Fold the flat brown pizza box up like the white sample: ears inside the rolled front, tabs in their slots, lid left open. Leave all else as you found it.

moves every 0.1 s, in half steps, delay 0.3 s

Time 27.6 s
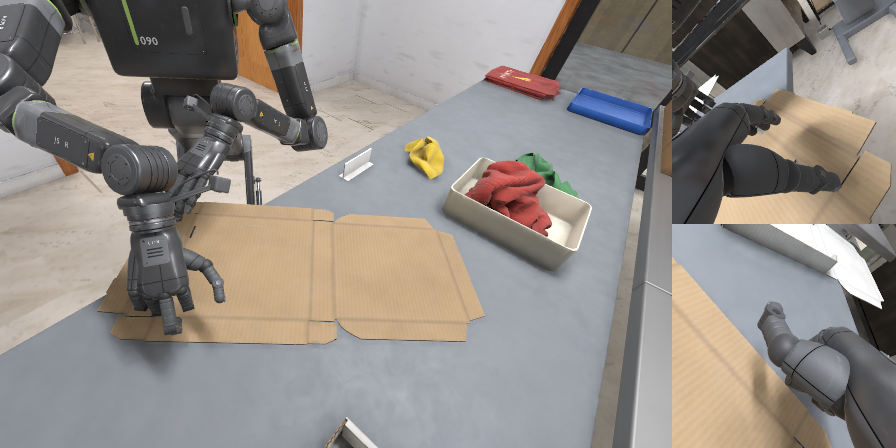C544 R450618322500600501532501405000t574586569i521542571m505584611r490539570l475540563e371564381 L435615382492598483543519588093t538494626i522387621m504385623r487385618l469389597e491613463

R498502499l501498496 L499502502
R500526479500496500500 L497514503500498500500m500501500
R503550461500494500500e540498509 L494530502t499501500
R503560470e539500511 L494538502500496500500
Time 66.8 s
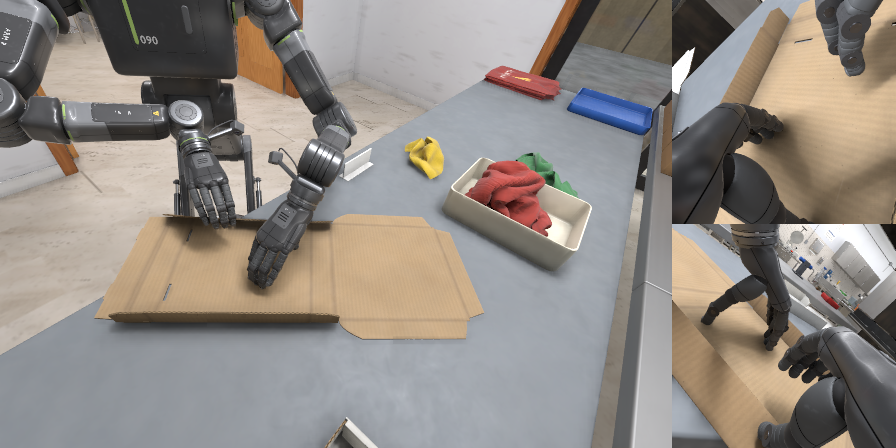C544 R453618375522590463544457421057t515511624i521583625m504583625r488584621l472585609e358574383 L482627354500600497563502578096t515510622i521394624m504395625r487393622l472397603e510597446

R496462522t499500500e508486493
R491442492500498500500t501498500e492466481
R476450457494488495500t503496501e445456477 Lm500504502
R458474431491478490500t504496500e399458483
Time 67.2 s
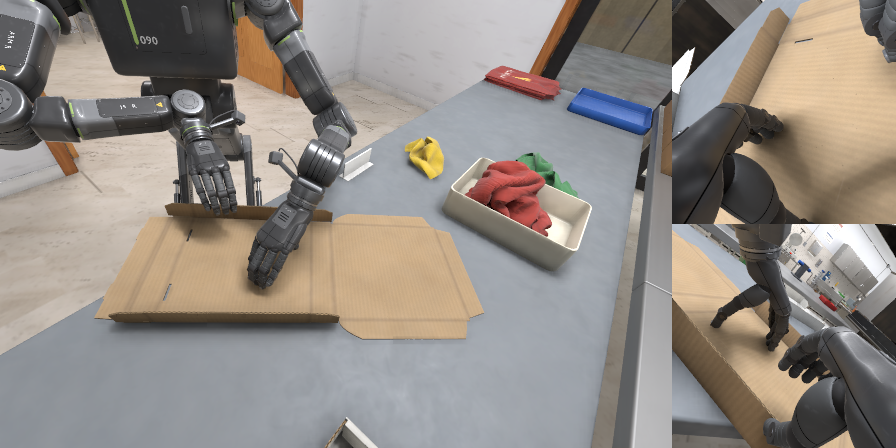C544 R452615383522590462544456422052t511516624i521583625m504583625r488584621l472585609e360576384 L482627354500600497563502578096t515510622i521394624m504395625r487393622l472397603e510597447

R443492415488470489500t503497500e368458492 Lm500504502
R438494406486468488500e363458504
R437494402485468486500e369462517
R441496403485468486500e387472526
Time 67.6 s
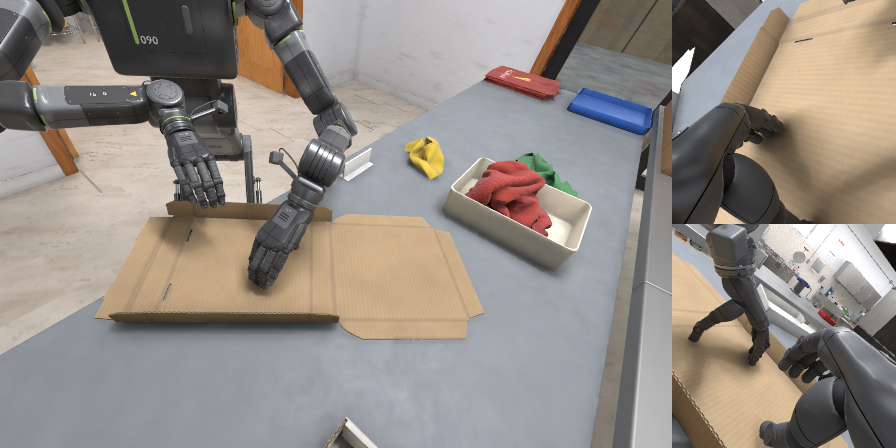C544 R447606374529587460550451429056t514512624i521583625m504583625r488584621l472585609e351569380 L482627355500600497563503578096t516510622i521394624m504394625r487393622l472397603e510597447

R448498399488470489500 Lm499503502
R460500395491472490500
R473502391494476495500
R483504388498478499500
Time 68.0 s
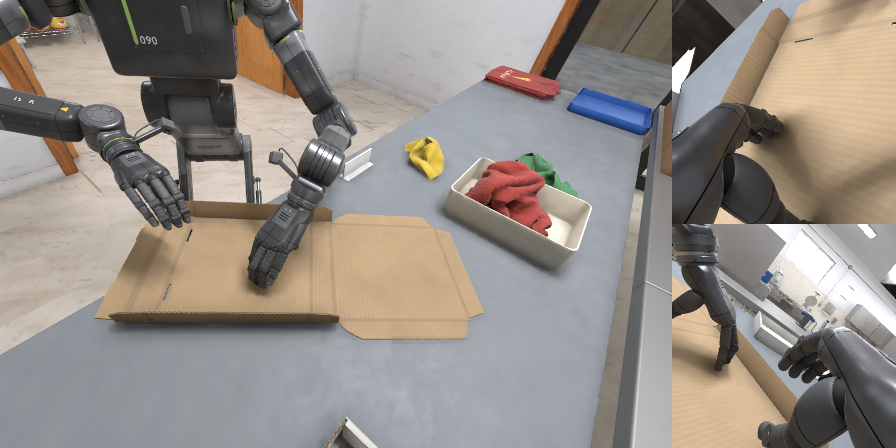C544 R436605355545580460559439446057t515511624i521583625m504583625r488584621l472585609e326561382 L482627355500600497563503578096t515510622i521394624m504394625r487393622l472397603e510597447

R493502387500480500500
R498506390502482499500
R501506387500482500500
R499512394500484500500
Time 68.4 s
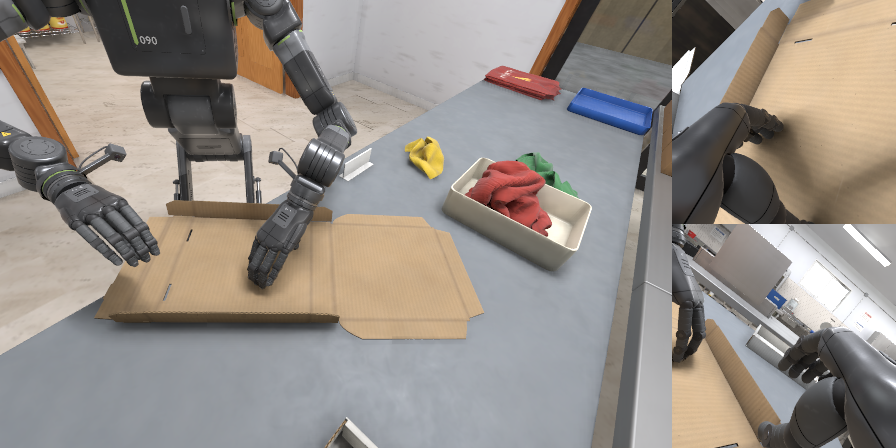C544 R431605334554577465565436459057t515511624i521583625m504583625r488584621l472585609e318562386 L482627355500600497563503578096t515510622i521394624m504394625r487393622l472397603e510597447

R498534425500490500500e565552501 Lm500502502
R498552461
R500546487
hold
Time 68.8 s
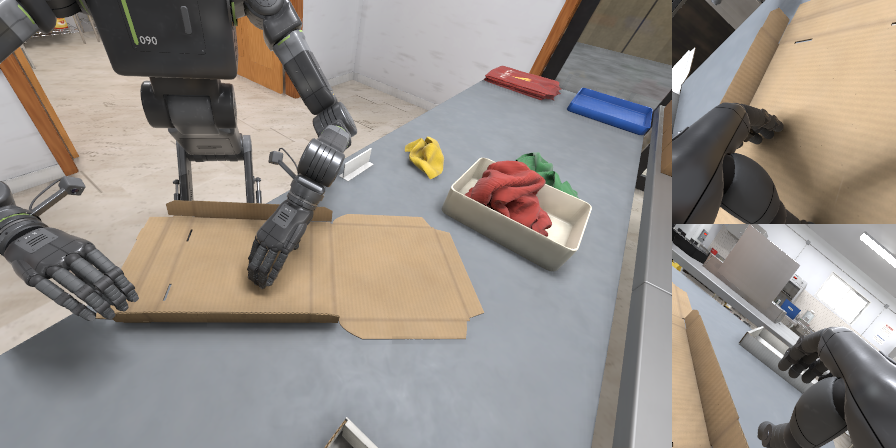C544 R431606313558577472569436466057t515511624i521583625m504583625r488584621l472585609e328569384 L482627355500600497563503578096t515510622i521394624m504394625r487393622l472397603e510597447

hold
R501500498500500500500
Lm499501502
R501502498
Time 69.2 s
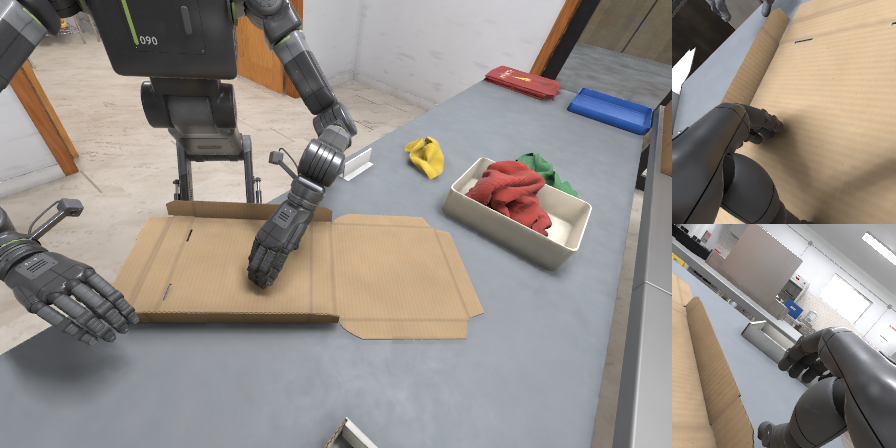C544 R430613311558577472569436467057t515511624i521583625m504583625r488584621l472585609e335576386 L482627355500600497563503578096t515510622i521394624m504394625r487393622l472397603e510597447

hold
hold
hold
hold
Lm499500501
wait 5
Lm499500501
hold
hold
hold
hold
Lm499499501
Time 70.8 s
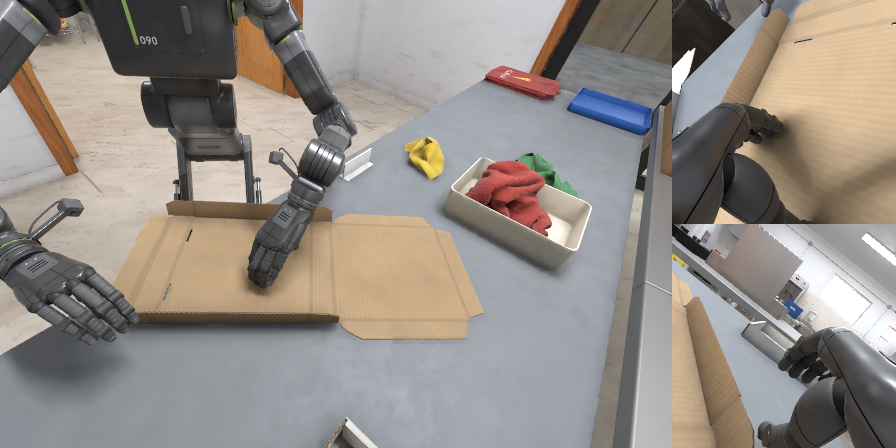C544 R430613311558577472569436467057t515511624i521583625m504583625r488584621l472585609e335576386 L482627355500600497563503578096t515509622i521394624m504394625r487393622l472397603e510597447

hold
hold
hold
hold
hold
Lm498499501
hold
hold
hold
hold
Lm499499501
hold
hold
hold
hold
hold
hold
Lm499498501
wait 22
Lm500497501
hold
hold
hold
hold
hold
hold
Lm499498500
hold
R503510495
R504532493500498500500
R505542503 Lm499498501
R503528524
R505510543 Lm498498502
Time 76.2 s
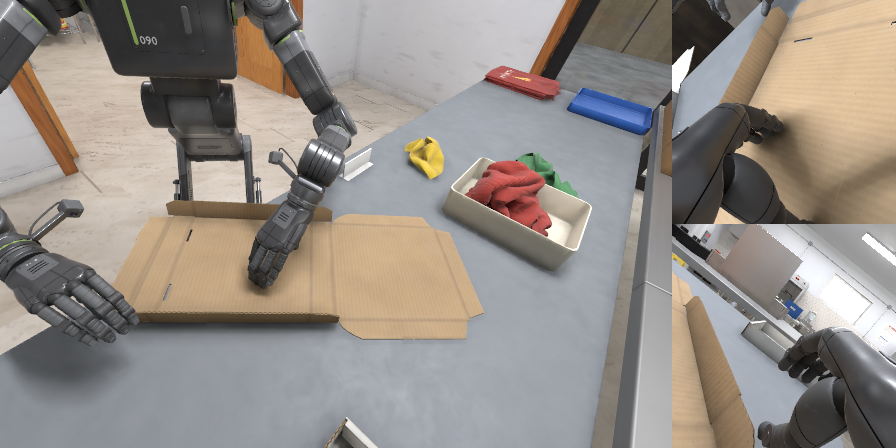C544 R431614310558577472569436467057t515511624i521583625m504583625r488584621l472585609e335576386 L482627355500600497563502578096t515509622i521394624m504393624r487393622l472397603e510597447

R509502550
R519504549t500499500
R532502543
R542504529
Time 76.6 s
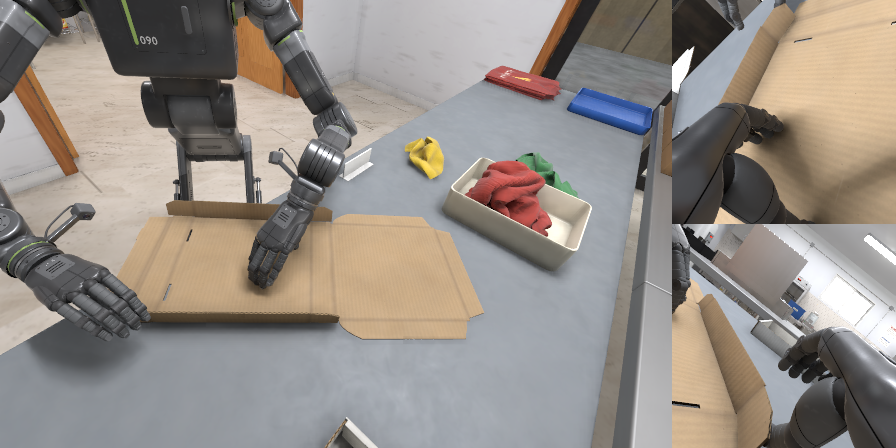C544 R431619316558577472569436468057t515511624i521583625m504583625r488584621l472585609e335580388 L482627355500600497563502578096t515509622i521394624m504394625r487393622l472397603e510597447

R551506516
R554508500t502500501
R552510486
R542510481
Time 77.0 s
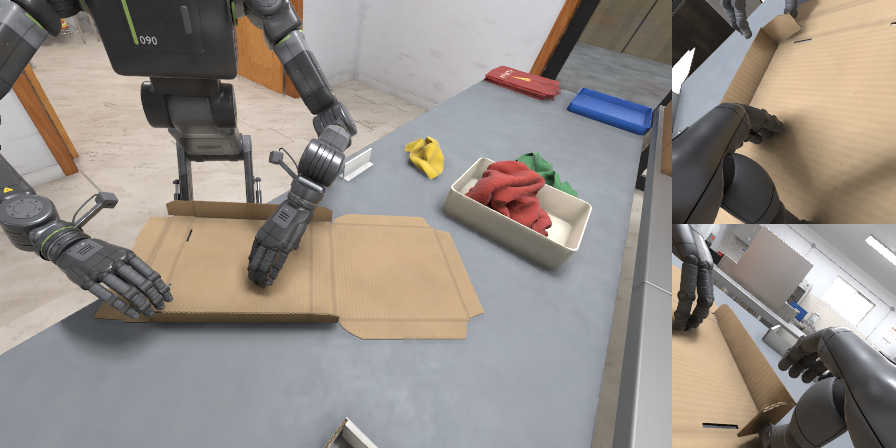C544 R437619324558577472569436468058t514510624i521583625m504583625r488584621l472585609e332580389 L482627355500600497563503578096t515509622i521394624m504394625r487393622l472397603e510597447

R525506486502500499500t502501500
hold
Rt501502500 Lm499498501
Rt500502500
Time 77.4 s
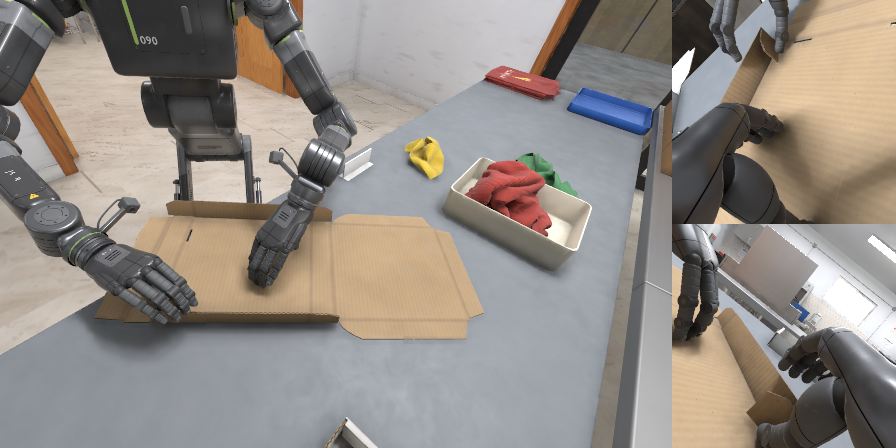C544 R446621323558577473570436468058t515509625i521583625m504583625r488584621l472585609e341581387 L482627355500600497563503578096t515509622i521394624m504394625r487393622l472397603e510597447

hold
R497502509t499502499
R492502534500498500500
R480500556500494500500
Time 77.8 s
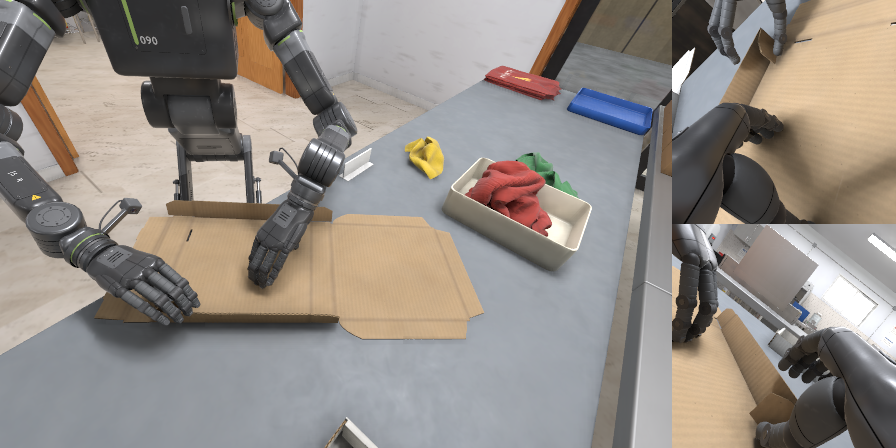C544 R447620322558577473569436467058t516510625i521583625m504583625r488584621l472585609e343581387 L482627355500600497563503578096t515509622i521394624m504394625r487393622l472397603e510597447

R466494567500490500500t499500500
R455486572500486500500t499499500
R454480581500482500500
R457474586502480499500 Lm499498500
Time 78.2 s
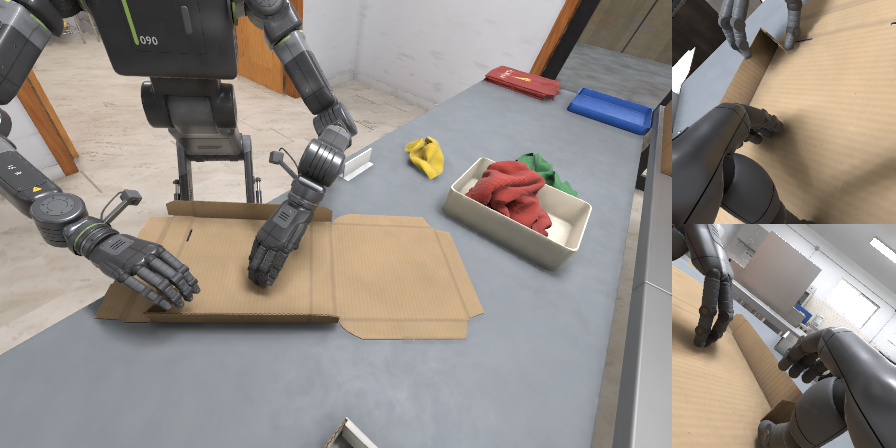C544 R444620330559577474570436469056t516512624i521583625m504583625r488584621l472585609e337581388 L482627355500600497563503578096t515509622i521394624m504394625r487393622l472397603e510597447

R467472592502480499500
R474470594502480501500
R477472595501480502500
R479472594500480500500 Lm499498501
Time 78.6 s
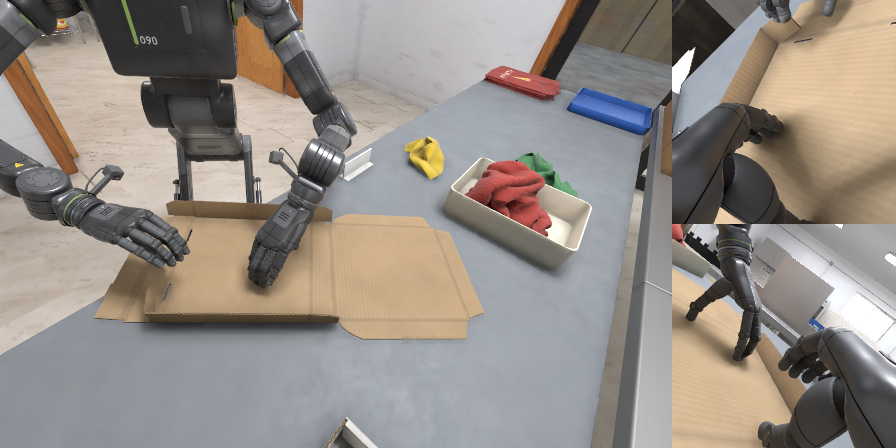C544 R435616347562576481573435477057t515511624i521583625m504583625r488584621l472585609e321578392 L482627355500600497563502578096t515509622i521394624m504393625r487393622l472397603e510597447

R482476598500480500500
R486482598502482499500
R491488601502484499500
R498504589502488499500
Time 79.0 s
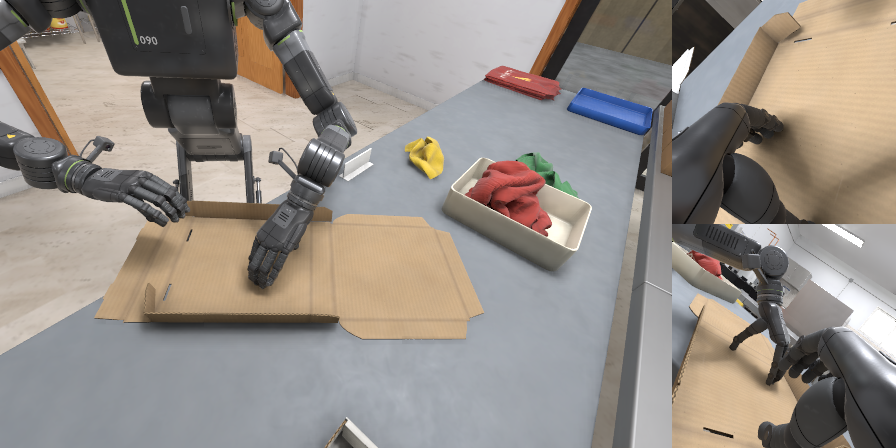C544 R430610367563577489575436487057t515511624i521583625m504583625r488584621l472585609e310571394 L482627355500600497563502578096t515509622i521394624m504393625r487393622l472397603e510597447

R501528565501490502500
R502548535 Lm500498502
R504558511
R505548488
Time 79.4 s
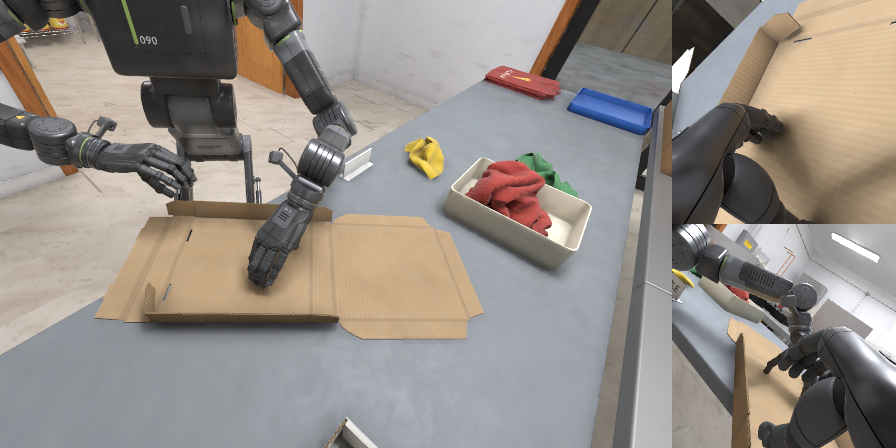C544 R427609387564576495576435495057t515511624i521583625m504583625r488584621l472585609e304568397 L482627355500600497563502578096t515509622i521394624m504393625r487393622l472397603e510597447

R504526465e510534514
R507508448e515518500
R514502443e522508489
R523500447e529502479
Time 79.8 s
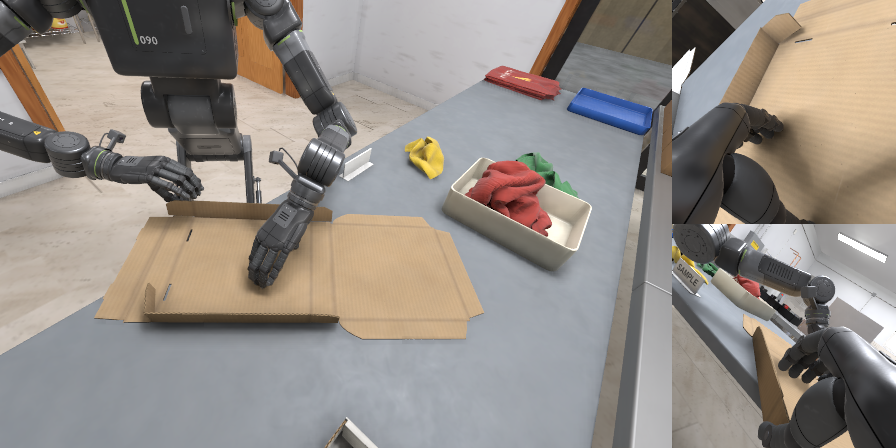C544 R428618389564577496577436496057t515511624i521583625m504583625r488584621l472585609e305576401 L482627355500600497563503578096t515509622i521394624m504393626r487393622l472397603e510597447

R535502456500500500500e536504474
R544506468t499500501 Lm499498500
R551506482
R553508496
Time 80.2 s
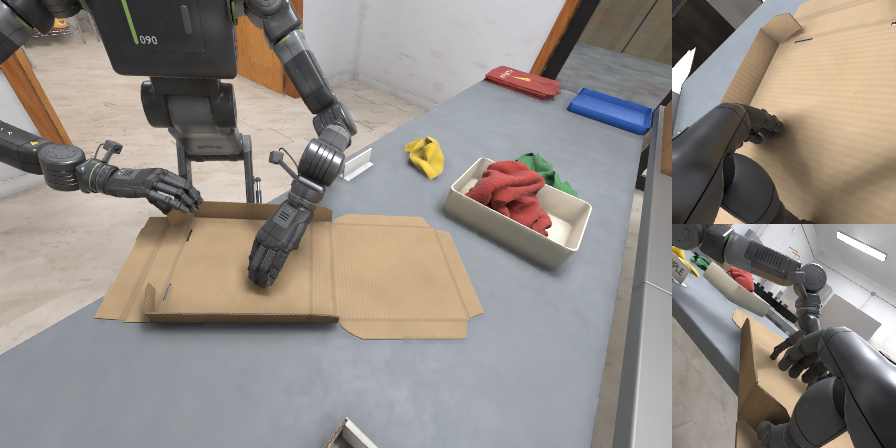C544 R431619379564577496577436496057t516511624i521583625m504583625r488584621l472585609e309579400 L482627355500600497563503578096t515509622i521394624m504394626r487393622l472397603e510597447

R552510511
R543508516
hold
hold
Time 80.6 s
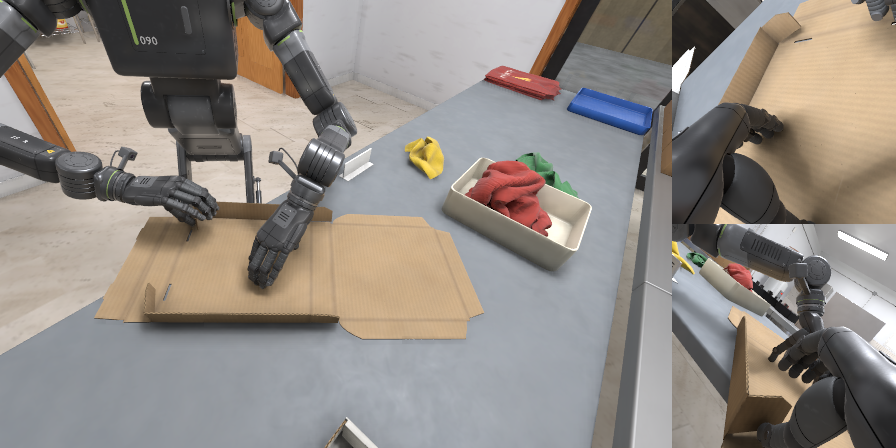C544 R440620377564577497577436496058t515510625i521583625m504583625r488584621l472585609e317580395 L482627355500600497563502578096t515509622i521394624m504393625r487393622l472397603e510597447

R501500498t500501499
hold
Lm499499501
Rt501501500
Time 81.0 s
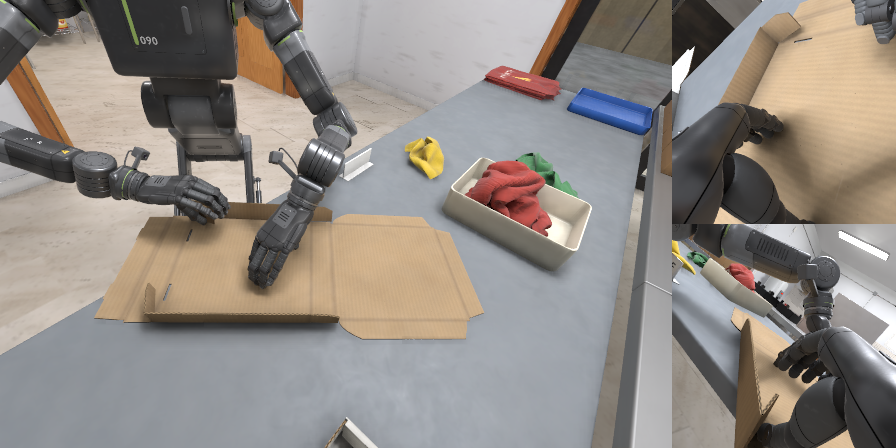C544 R444621379564577496577436496058t514510625i521583625m504583625r488584621l472585609e322580393 L482627355500600497563502578096t515509622i521394624m504393625r487393622l472397603e510597447

hold
R501502498
hold
Rt502501500
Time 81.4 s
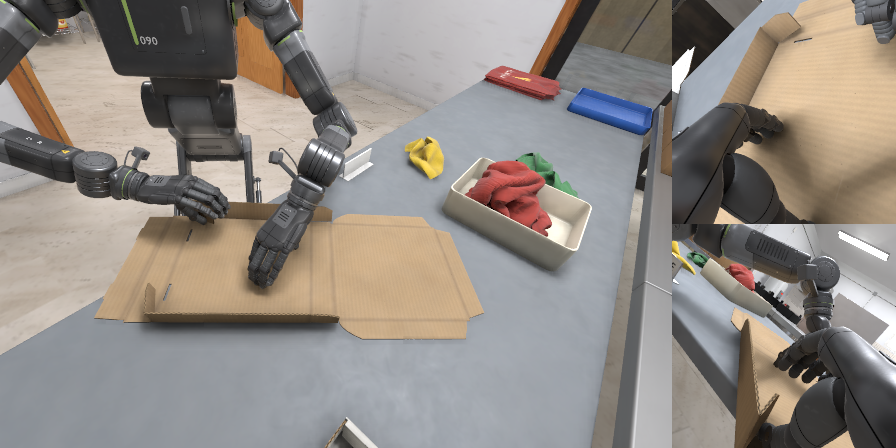C544 R444621379564577496577436496057t514510624i521583625m504583625r488584621l472585609e322580393 L482627355500600497563502578096t515509622i521394624m504393625r487393622l472397603e510597447

hold
hold
R497500470 Lm499499502
R489500445
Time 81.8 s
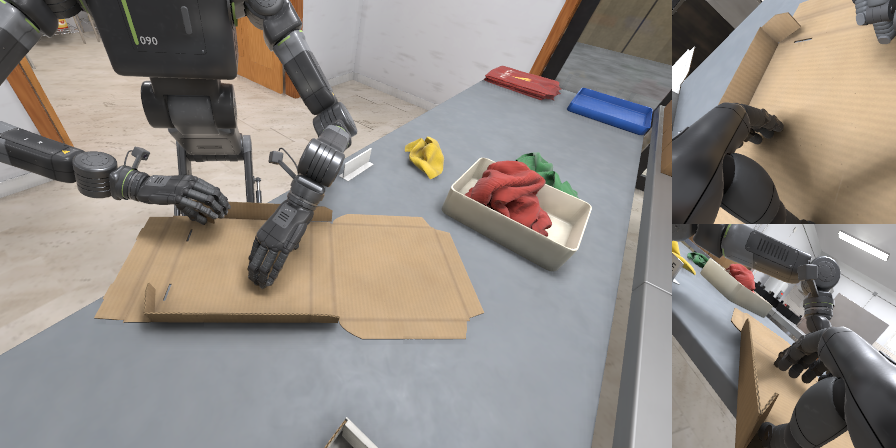C544 R444621379564577496577436496057t515511624i521583625m504583625r488584621l472585609e322581393 L482627355500600497563502578096t515509622i521394624m504393625r487393622l472397603e510597447

R473494433
R455488443t499500500
R431482465
R414478493 Lm499499501
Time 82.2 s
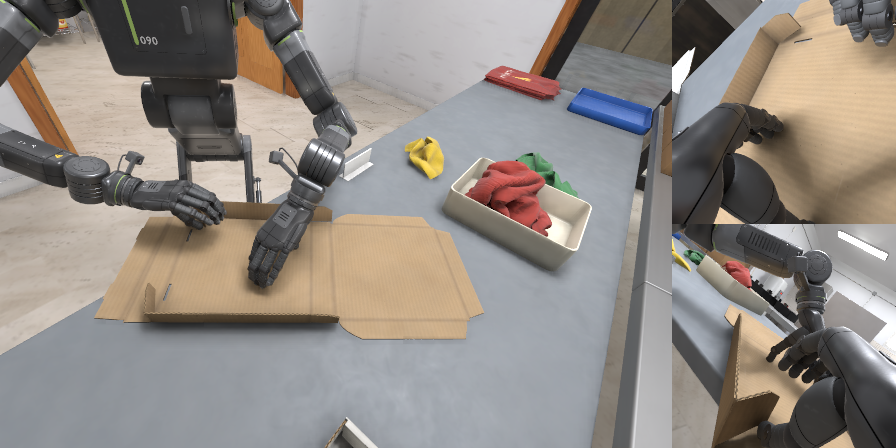C544 R443620373564577497577436496057t516511624i521583625m504583625r488584621l472585609e322581393 L482627355500600497563503578096t515509622i521394624m504393626r487393622l472397603e510597447

R408480522
R409482538
R410492548
R417502549
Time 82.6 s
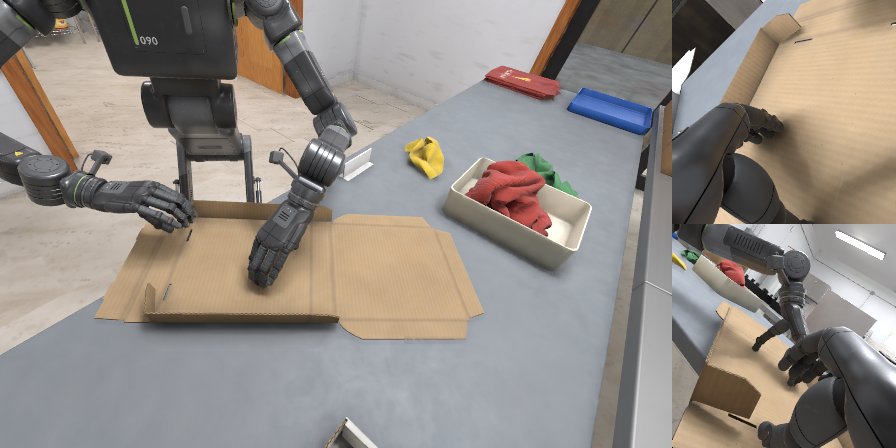C544 R429616368564577496577436496057t515511624i521583625m504583625r488584621l472585609e313578397 L482627355500600497563503578096t515509622i521394624m504394626r487393622l472397603e510597447

R436524538 Lm499499500
R460540525
R484534509
R496516501
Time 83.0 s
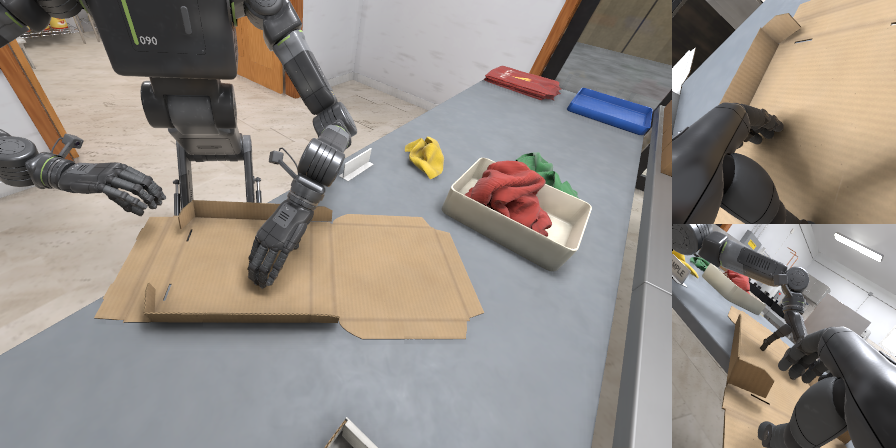C544 R411615378564577496577436496057t515511624i521583625m504583625r488584621l472585609e297574408 L482627355500600497563503578096t515509622i521394624m504394626r487393622l472397603e510597447

Lm500499501
hold
hold
hold
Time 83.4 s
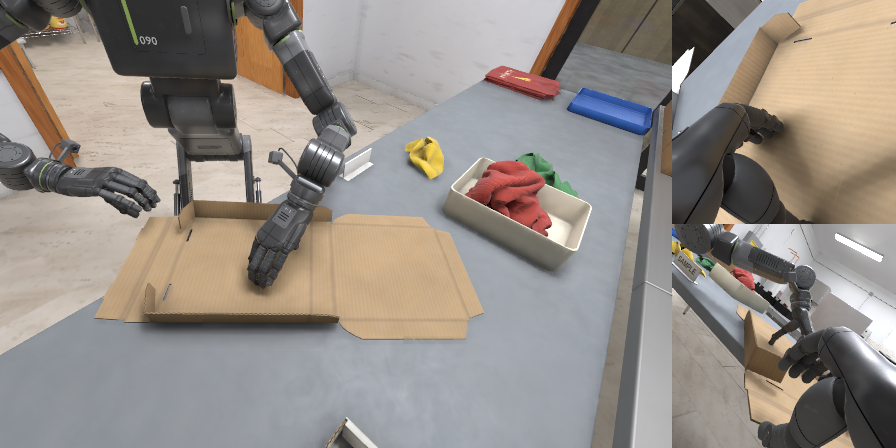C544 R407620380564577496577436496057t515511624i521583625m504583625r488584621l472585609e293576414 L482627355500600497563502578096t515509622i521394624m504394625r487393622l472397603e510597447

hold
R503500497 Lm500499502
hold
hold
hold
hold
hold
hold
hold
hold
Lm499499501
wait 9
Lm500499500
hold
hold
hold
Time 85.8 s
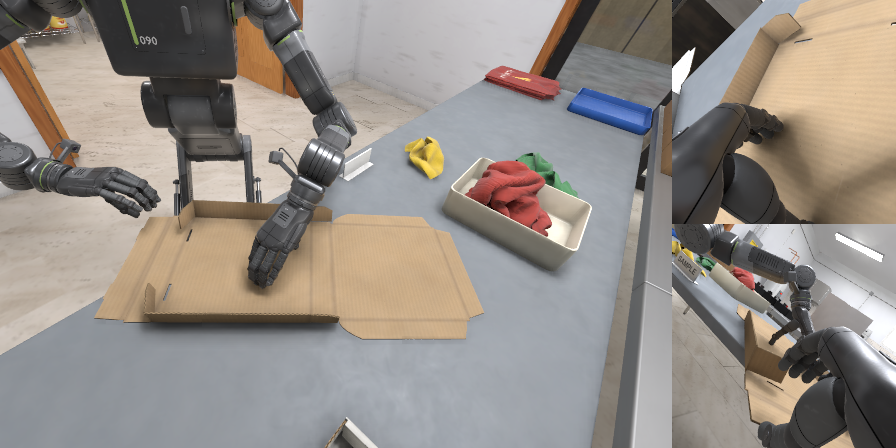C544 R407620380564577496577436496057t515511624i521583625m504583625r488584621l472585609e293576414 L482627355500600497563503578096t515509622i521394624m504394625r487393622l472397603e510597447

R503500497
hold
Lm499499502
hold
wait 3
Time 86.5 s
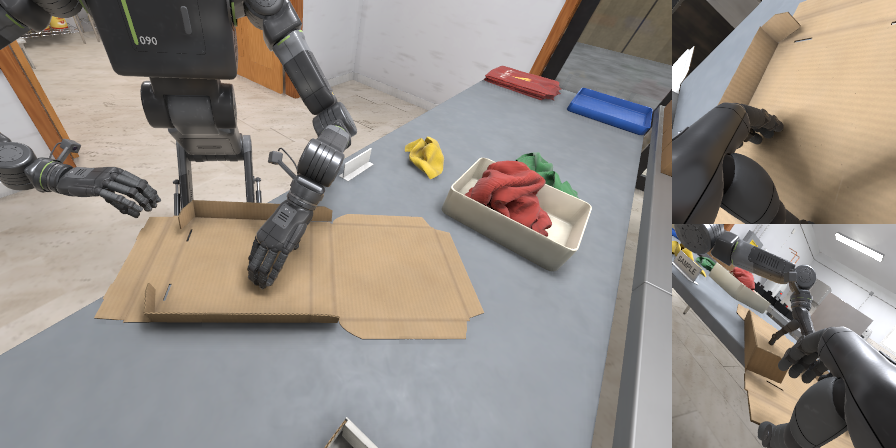C544 R407620380564577496577436496057t515511624i521583625m504583625r488584621l472585609e293576414 L482627355500600497563502578096t515509622i521394624m504394625r487393622l472397603e510597447

hold
hold
hold
hold
hold
Lm500498501
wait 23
Lm499498501
hold
hold
hold
hold
hold
hold
hold
hold
R503520497
R507538496
R516540497
R527530498
R533516498
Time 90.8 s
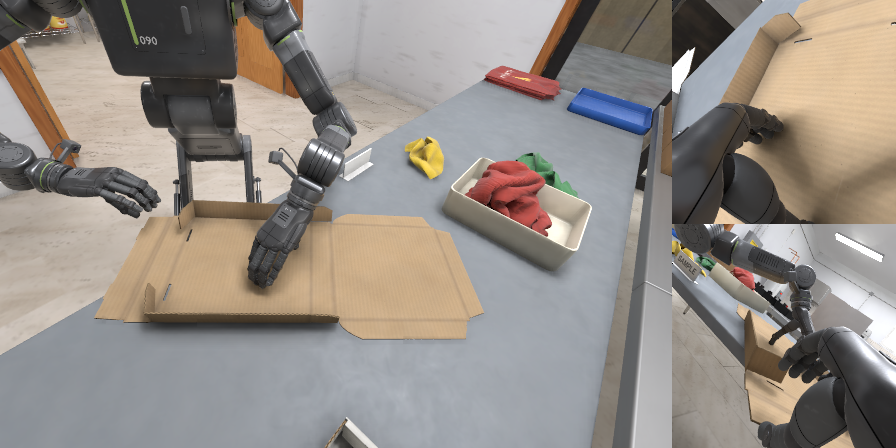C544 R407621380564577496577436496057t515511624i521583625m504583625r488584621l472585609e294577414 L482627355500600497563502578096t515509622i521394624m504394625r487393622l472397603e510597447

R537504497
R527480494
R517460493
R511450488
